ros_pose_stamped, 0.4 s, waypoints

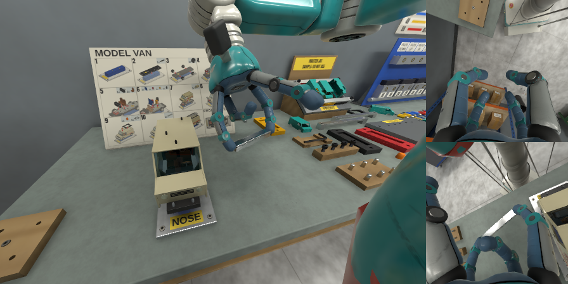R 259 -237 142, -56 8 -83, 82 -12 -56, 67, tips 0 -98 105, 44 0 128, 0 -17 79, -43 0 125. L 353 279 240, 0 0 -100, -78 -62 0, 44, tips 0 29 123, 29 0 123, 0 -28 123, -29 0 123. Base. Head -41 32. Camera 144 -58 251, 64 -55 -53, -65 -76 0
right_pose: {position: {x: 0.2587, y: -0.2366, z: 0.1424}, orientation: {x: -0.721, y: -0.627, z: 0.195, w: 0.222}}
right_gripper: {position: 0.0674}
right_thumb: {thumb_x: 0.0000, thumb_y: -0.0978, thumb_z: 0.1055}
right_index: {index_x: 0.0438, index_y: 0.0000, index_z: 0.1276}
right_middle: {middle_x: 0.0000, middle_y: -0.0170, middle_z: 0.0792}
right_ring: {ring_x: -0.0427, ring_y: 0.0000, ring_z: 0.1246}
left_pose: {position: {x: 0.3534, y: 0.2792, z: 0.2398}, orientation: {x: -0.901, y: 0.433, z: -0.001, w: 0.002}}
left_gripper: {position: 0.0438}
left_thumb: {thumb_x: 0.0000, thumb_y: 0.0288, thumb_z: 0.1231}
left_index: {index_x: 0.0288, index_y: 0.0000, index_z: 0.1230}
left_middle: {middle_x: 0.0000, middle_y: -0.0284, middle_z: 0.1230}
left_ring: {ring_x: -0.0287, ring_y: 0.0000, ring_z: 0.1232}
base: {forward: 0.0000, left: 0.0000, turn_left: 0.000}
head: {pan: -0.707, tilt: 0.557}

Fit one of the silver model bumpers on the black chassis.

right_pose: {position: {x: 0.3365, y: -0.2257, z: 0.2234}, orientation: {x: -0.758, y: -0.581, z: 0.180, w: 0.237}}
right_gripper: {position: 0.0664}
right_thumb: {thumb_x: 0.0000, thumb_y: -0.0979, thumb_z: 0.1053}
right_index: {index_x: 0.0292, index_y: 0.0000, index_z: 0.1263}
right_middle: {middle_x: 0.0000, middle_y: -0.0169, middle_z: 0.0793}
right_ring: {ring_x: -0.0282, ring_y: 0.0000, ring_z: 0.1220}
left_pose: {position: {x: 0.3538, y: 0.2793, z: 0.2396}, orientation: {x: -0.901, y: 0.433, z: -0.001, w: 0.002}}
left_gripper: {position: 0.0447}
left_thumb: {thumb_x: 0.0000, thumb_y: 0.0289, thumb_z: 0.1231}
left_index: {index_x: 0.0292, index_y: 0.0000, index_z: 0.1234}
left_middle: {middle_x: 0.0000, middle_y: -0.0294, middle_z: 0.1235}
left_ring: {ring_x: -0.0292, ring_y: 0.0000, ring_z: 0.1234}
